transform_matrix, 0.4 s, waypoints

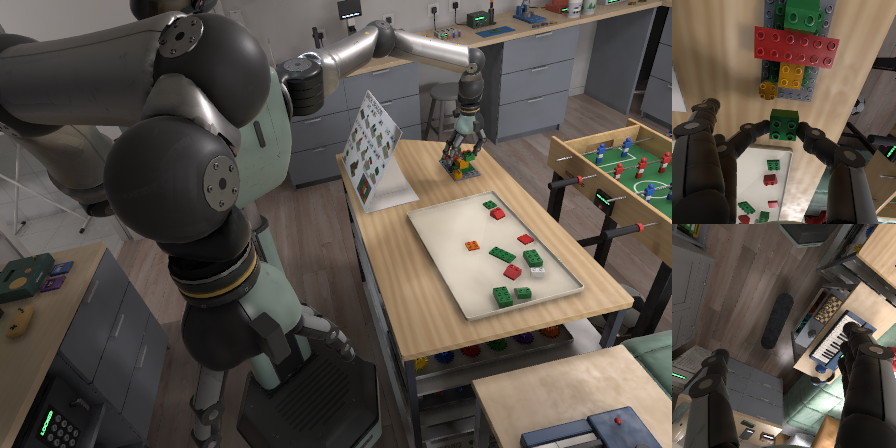R 631 -262 1284, 0 0 -100, 0 100 0, 126, tips 0 -75 145, 23 74 147, 0 74 147, -23 74 147. L 192 776 904, 0 -1 -100, 51 86 -1, 25, tips 0 22 145, 23 -78 145, 0 -21 146, -23 -79 144. Base. Camera 870 -324 1631, -65 47 -60, 68 71 -17
right matrix: -1.000 0.000 0.001 0.631 0.000 1.000 -0.001 -0.262 -0.001 -0.001 -1.000 1.284; gripper: 0.126; thumb: 0.000 -0.075 0.145; index: 0.023 0.074 0.147; middle: 0.000 0.074 0.147; ring: -0.023 0.074 0.147
left matrix: -0.858 0.514 0.003 0.192 0.514 0.858 -0.015 0.776 -0.010 -0.011 -1.000 0.904; gripper: 0.025; thumb: 0.000 0.022 0.145; index: 0.023 -0.078 0.145; middle: 0.000 -0.021 0.146; ring: -0.023 -0.079 0.144
base: 0.000 0.000 0.000

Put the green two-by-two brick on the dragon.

right matrix: -1.000 0.000 0.002 0.631 0.000 1.000 0.000 -0.263 -0.002 0.000 -1.000 1.284
left matrix: -0.831 0.556 0.000 0.153 0.556 0.831 -0.008 0.804 -0.005 -0.006 -1.000 0.893; gripper: 0.010; thumb: 0.000 0.004 0.138; middle: 0.000 0.009 0.133
